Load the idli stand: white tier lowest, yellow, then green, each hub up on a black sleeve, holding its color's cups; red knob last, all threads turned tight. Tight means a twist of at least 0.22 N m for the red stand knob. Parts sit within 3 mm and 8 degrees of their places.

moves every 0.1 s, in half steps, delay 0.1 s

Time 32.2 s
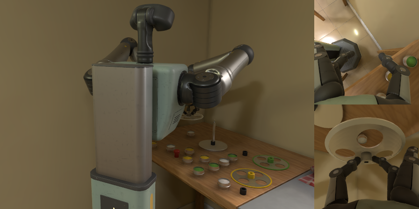C513 R558599630512583555403499522025t500477644i523596635m500520646r477596635e598509543 L473615579450587503507500600060t500540645i523399631m500462647r477398629e464502605

R589488458498562500500
R595494459498564498500
R595496459498562498500e494490501
R590498460500558500500e488476496
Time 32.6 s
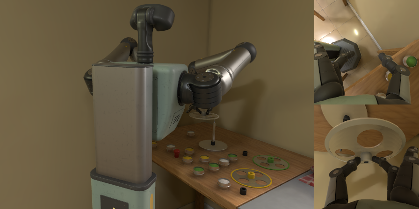C513 R579597622535583543423500564025t500477644i523596635m500520646r477596635e599507542 L473615579450587503507500600060t500540645i523399631m500462647r477398629e464502605

R582498463500548500500e495482495
R560500472498528498500e507498493
R539502481498512498500e511504491
R517502490
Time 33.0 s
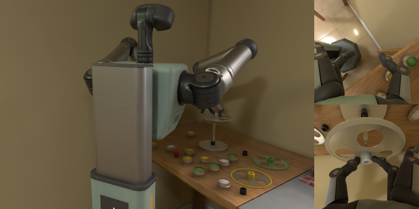C513 R593598615544583533440500580025t500477644i523596635m500520646r477596635e600505539 L473615579450587503507500600060t500540645i523399631m500462647r477398629e464502605

hold
hold
hold
hold
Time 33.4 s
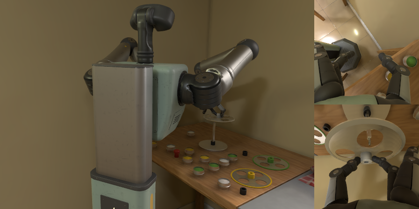C513 R593598615545583533440500580025t500477644i523596635m500520646r477596635e600505539 L473615579450587503507500600060t500540645i523399631m500462647r477398629e464502605

R498498498
R496498497
hold
hold
hold
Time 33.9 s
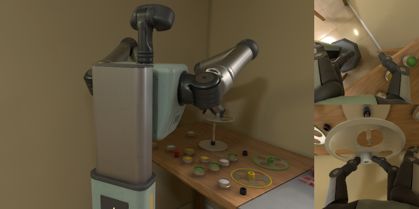C513 R593598615545583533440500580025t500477644i523596635m500520646r477596635e600505539 L473615579450587503507500600060t500540645i523399631m500462647r477398629e464502605

R490498497
R481498493502500500500
R471498490
R467498489500498500500
R475504492
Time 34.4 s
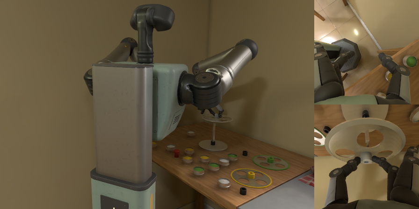C513 R589598614544583534440500580025t500477644i523596635m500520646r477596635e598504541 L473615579450587503507500600060t500540645i523399631m500462647r477398629e464502605

R488512496
R496518497
R498520500
R498520500
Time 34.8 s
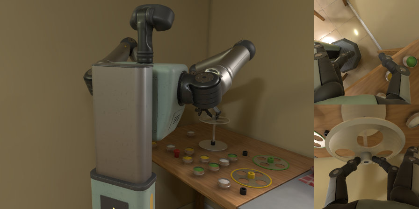C513 R587601614544583534439500580025t500477644i523596635m500520646r477596635e598507542 L473615579450587503507500600060t500540645i523399631m500462647r477398629e464502605

R498520498
R499516496
R500510498
hold
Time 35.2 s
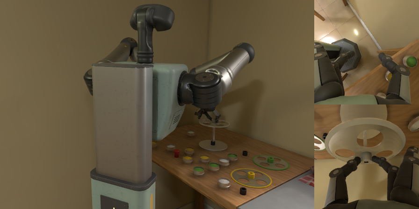C513 R586606614544583534439500580025t500477644i523596635m500520646r477596635e598509543 L473615579450587503507500600060t500540645i523399631m500462647r477398629e464502605

hold
hold
R496508497
R496522497e495510509
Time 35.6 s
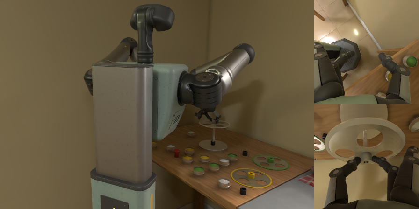C513 R587606614544583534439500580025t500477644i523596635m500520646r477596635e598509544 L473615579450587503507500600060t500540645i523399631m500462647r477398629e464502605

R498538498
R498548498
R498556498500498500500
R498556498
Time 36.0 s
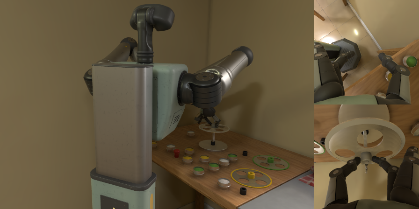C513 R586616614544583534439500580025t500477644i523596635m500520646r477596635e597515547 L473615579450587503507500600060t500540645i523399631m500462647r477398629e464502605

R498556498
R498554498502498500500e496534514
R498546498
R498536500
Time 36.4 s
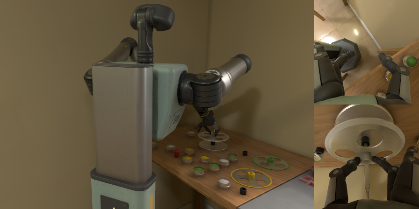C513 R586629614544583534438500579025t500476644i523596635m500519646r477596635e597523550 L473615579450587503507500600060t500540645i523399631m500462647r477398629e464502605

R498522498
R498508498
R498502498
hold
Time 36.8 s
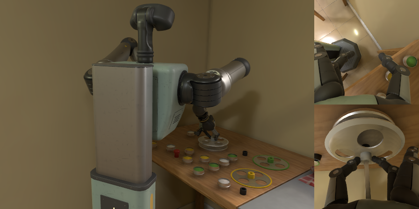C513 R586633614544583535438500579025t500476645i523596635m500519646r477596635e596525550 L473615579450587503507500600060t500540645i523399631m500462647r477398629e464502605

hold
R498500500498500500500t500503499m500496499
Rt500499500i500501500m500499500r500501500
Rm500501500
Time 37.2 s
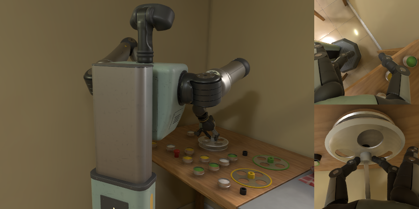C513 R586633614544583534438500579026t500476645i523596635m500519646r477596635e596525550 L473615579450587503507500600060t500540645i523399631m500462647r477398629e464502605

hold
Rt500499500i500500501m500502500r500500501
R498496498i500498502r500498502
R493488493t500495500i500500501m500505500r500500501
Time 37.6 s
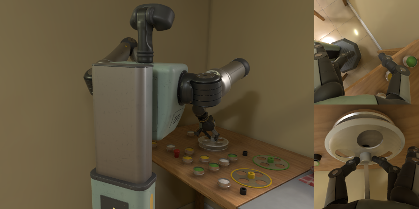C513 R586633614544583534438500579029t500474645i523596635m500521646r477596635e596525550 L473615579450587503507500600060t500540645i523399631m500462647r477398629e464502605

R486476486t500490500i500503497m500510500r500503497
R471466476t500488500i500505495m500512500r500505495
R460460470t500488500i500507494m500513500r500507494
R455466488500496500500t500488500m500512500e481478507
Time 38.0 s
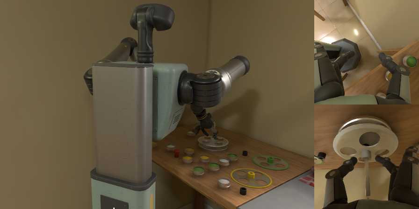C513 R581627609543583534438500578051t500464645i523596635m500533647r477596635e595521550 L473615579450587503507500600060t500540645i523399631m500462647r477398629e464502605

R456478514498490500500t500488500m500512500e474484513
R460492553498482502500m500509500e473498517
R464504586497476504500t500495500i500504497m500506500r500504497
R466508598497474504500
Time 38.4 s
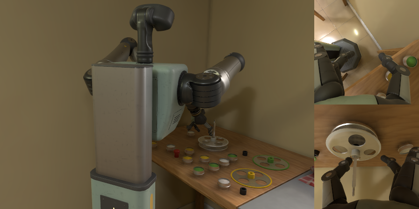C513 R572625620538584538429500570074t500453645i523601631m500545647r477601631e589520554 L473615579450587503507500600060t500540645i523399631m500462647r477398629e464502605

R466510600497474504500i500502498r500502498
R466508598497474504500
R467508596497474504500e452528528
R469512591500478502500e448540529
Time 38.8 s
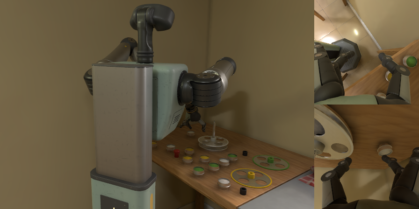C513 R565628642528587541417501556075t500453645i523603629m500546647r477603629e580526560 L473615579450587503507500600060t500540645i523399631m500462647r477398629e464502605

R472516585500482502500e448554527
R479518562
R487514537
R494508515
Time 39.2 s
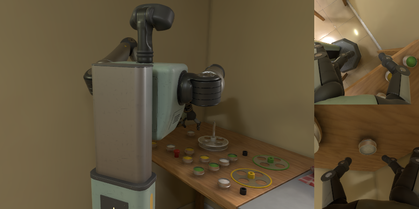C513 R560632656524587543413500549075t500453645i523603629m500546647r477603629e570535564 L473615579450587503507500600060t500540645i523399631m500462647r477398629e464502605

hold
hold
hold
hold
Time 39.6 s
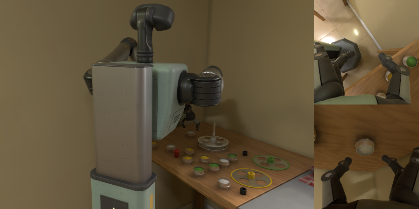C513 R560632657524587543413500549075t500453645i523603629m500546647r477603629e569536564 L473615579450587503507500600060t500540645i523399631m500462647r477398629e464502605

hold
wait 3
R503506496t500503500m500497500
R501514494t500507500m500493500
R501526492502498500500t500510500m500490500
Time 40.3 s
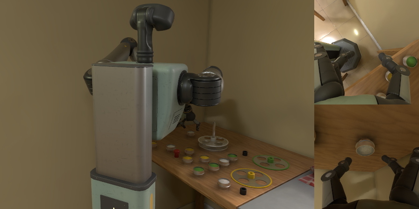C513 R560633657524587543413500549073t500454645i523603629m500544647r477603629e569536564 L473615579450587503507500600060t500540645i523399631m500462647r477398629e464502605

R501532494t500511500m500489500
R501526496t500511500m500488500e498534500 Le500502500
R500514498t500501500m500497500e498530502
Rt500505499i500497502m500492498r500497502
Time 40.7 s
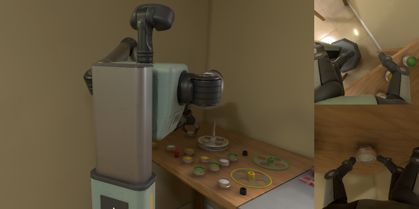C513 R560639656524587544412500548049t500465645i523603629m500531647r477603629e570542564 L473615579450587503507500600060t500540645i523399631m500462647r477398629e464502605

Rt500502500i500500499m500498500r500500499
Rt500505500i500501499m500497500r500501499
Rt500503500i500501499m500496500r500501499
Rt500506499i500499502m500489498r500499502
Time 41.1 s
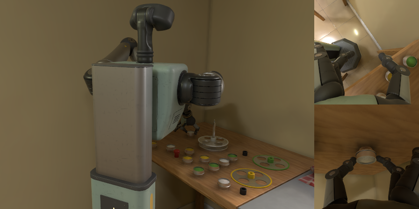C513 R560640656524587544412500548046t500466645i523602629m500530647r477602629e570542564 L473615579450587503507500600060t500540645i523399631m500462647r477398629e464502605

Rt500510498i500495504m500482496r500495504
Ri500494505r500494505
Rt500512497i500494505m500483495r500494505
Rt500513497i500494505r500494505
R499486496500500498500i500493505r500493505
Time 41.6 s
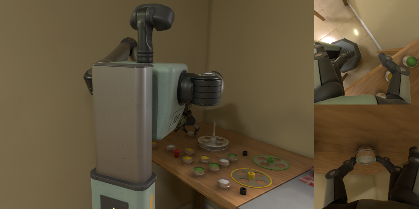C513 R560640656524587544412500548044t500467645i523597634m500528647r477597634e570542564 L473615579450587503507500600060t500540645i523399631m500462647r477398629e464502605

R499472496i500493505r500493505
R501448492500502500500i500493504r500493504
R505432480500504500500i500493504m500483495r500493504
R513442451500510500500i500493504r500493504
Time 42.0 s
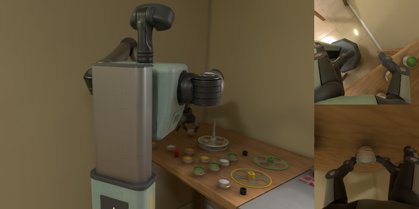C513 R560634656525586544413500549044t500467645i523589639m500528646r477589640e572538564 L473615579450587503507500600060t500540645i523399631m500462647r477398629e464502605

R523466420500518500500i500493504r500493504
R532480401500522500500e558474474
R533486395500524500500e554476471
R533490393498526500500e550486471
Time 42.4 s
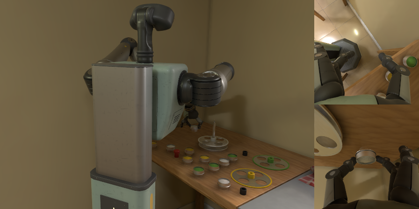C513 R565625638530586541420500560044t500467645i523581644m500528646r477581644e587528557 L473615579450587503507500600060t500540645i523399631m500462647r477398629e464502605

R531492393498526500500e544486472
R530494397500522500500e532468474
R529494405500520500500e526464475
R522498426498514500500e521482481
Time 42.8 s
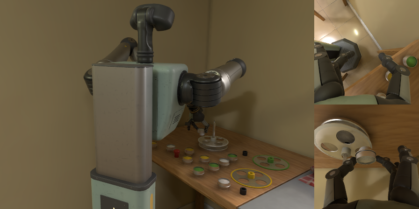C513 R572623616537586535431499573044t500467645i523580645m500528646r477580645e595522550 L473615579450587503507500600060t500540645i523399631m500462647r477398629e464502605

R512502455e512492489
R505504478e503492496
hold
hold
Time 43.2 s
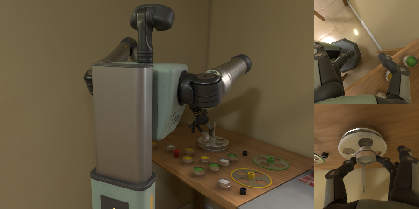C513 R575623608538586533435500576044t500467645i523580645m500528646r477580645e597521549 L473615579450587503507500600060t500540645i523399631m500462647r477398629e464502605

hold
hold
R500498498
R500502498
R500508500
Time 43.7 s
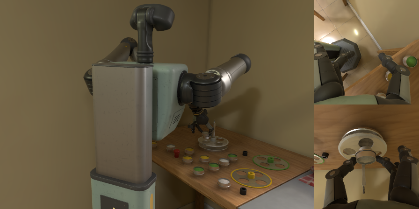C513 R575623608538586533435500576044t500467645i523580645m500528646r477580645e597521549 L473615579450587503507500600060t500540645i523399631m500462647r477398629e464502605

R500518502
R500530502
R500534502
R500532500
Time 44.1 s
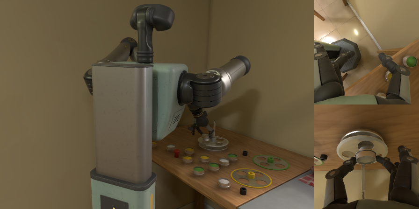C513 R575629608538586533435500576044t500467645i523580645m500528646r477580645e596525550 L473615579450587503507500600060t500540645i523399631m500462647r477398629e464502605

R500526498
R498514498
R498506498
hold
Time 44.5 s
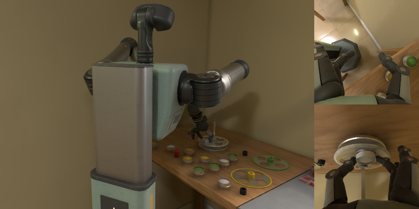C513 R575634609538586533435500576044t500467645i523580645m500528646r477580645e596528551 L473615579450587503507500600060t500540645i523399631m500462647r477398629e464502605

R498498498
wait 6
R498498498t500506499m500491498
R498500498t500501500m500499500
Rt500499500m500501500
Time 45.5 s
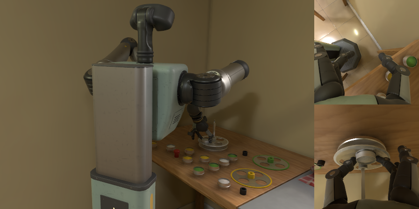C513 R575634609538586533435500576045t500467645i523580645m500529647r477580645e596528551 L473615579450587503507500600060t500540645i523399631m500462647r477398629e464502605

Rt500499500
Rt500499500
R498496498t500499500m500501500
R498484498t500495500i500501499m500505500r500501499
R501468496t500490500i500512493m500511500r500512493e501480496
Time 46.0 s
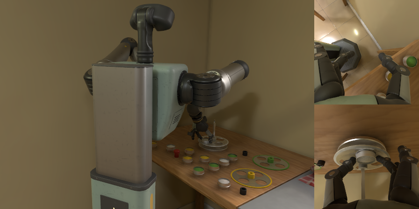C513 R575633609538586533434500576050t500464645i523580644m500532647r477580645e596527551 L473615579450587503507500600060t500540645i523399631m500462647r477398629e464502605

R502458486497504504500t500489500i500514492m500512500r500516490e508472489
R506458469495508507500t500489500i500515490m500511500e519470478
R514474441490514513500t500494500i500512491r500512491
R519492418485520520500i500509493r500509493
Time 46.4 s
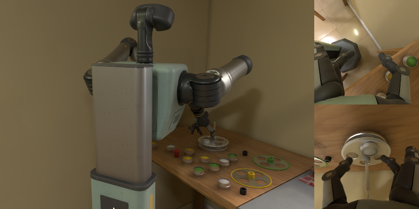C513 R576626604536588529438500578072t500454645i523595636m500544647r477594636e598522548 L473615579450587503507500600060t500540645i523399631m500462647r477398629e464502605

R523500404483524524500i500506495
R524504400483524524500
R522504402484524526500e563508426
R522504402486524526500i500502498r500501499e564508414
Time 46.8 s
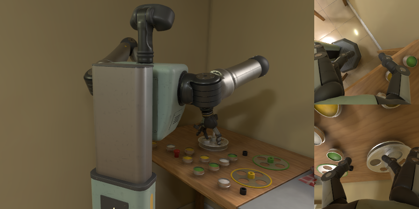C513 R581626583524596513452500588076t500452645i523600631m500546647r477602630e611522535 L473615579450587503507500600060t500540645i523399631m500462647r477398629e464502605

R524504400488524527500e564512400
R524506402488524527500e557518397
R520510410491520523500
R517516420494512515500
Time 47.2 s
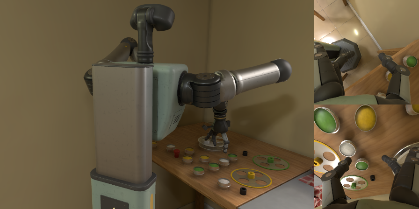C513 R586628559503600502470499595076t500452645i523600631m500546647r477603629e627526508 L473615579450587503507500600060t500540645i523399631m500462647r477398629e464502605

R510518439497506508500
R505512462
R500506482
hold
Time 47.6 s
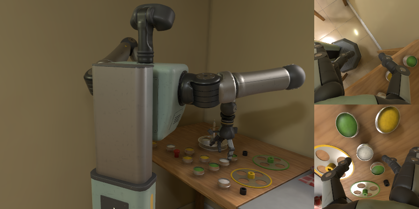C513 R588631550500600500473500596076t500452645i523600631m500546647r477603629e631529499 L473615579450587503507500600060t500540645i523399631m500462647r477398629e464502605

hold
hold
R498506500t500501500m500499500
R496514497t500505500m500495500
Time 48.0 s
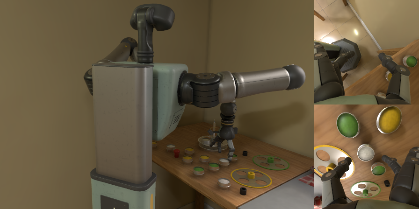C513 R588632550500600500473500596076t500452645i523600631m500546647r477603629e631529499 L473615579450587503507500600060t500540645i523399631m500462647r477398629e464502605

R496526497t500508500m500492500
R496534497t500511500m500489500
R498526498500500498500t500511500m500489500
R498514500t500511500m500489500
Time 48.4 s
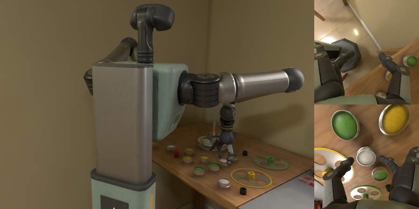C513 R588638549500600500473500596059t500460645i523600631m500537647r477603629e631532500 L473615579450587503507500600060t500540645i523399631m500462647r477398629e464502605

Rt500505500m500495500
R496500499t500505500m500496500
Rt500503499i500502498m500495499
Rt500507498i500500499m500489497r500496504
Rt500510497i500496503m500483495r500494505
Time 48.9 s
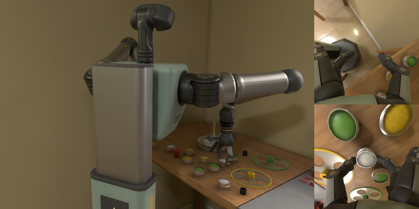C513 R588639550501600500473500596046t500467645i523600632m500530647r477603629e630533501 L473615579450587503507500600060t500540645i523399631m500462647r477398629e464502605

Rt500511497i500494505m500482495r500494505
R498498498t500511498i500495504r500494505
Ri500497502r500494505
R498496498i500497502r500493505
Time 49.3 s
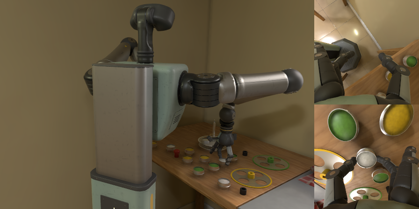C513 R588639550501600500473500596044t500468645i523593637m500529646r477597634e630533501 L473615579450587503507500600060t500540645i523399631m500462647r477398629e464502605

R498488500
R498476500i500497502e498482500
R498454502i500497502r500496503
R499436506498502500500i500497502r500495503
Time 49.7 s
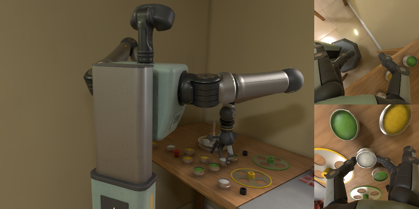C513 R588636550501600500473500596044t500468645i523589640m500529646r477589639e630530500 L473615579450587503507500600060t500540645i523399631m500462647r477398629e464503605

R512440528498504500500
R525456556500506500500r500499500
R534470577500510500500r500499500
R539478586500510500500r500498501e483482550
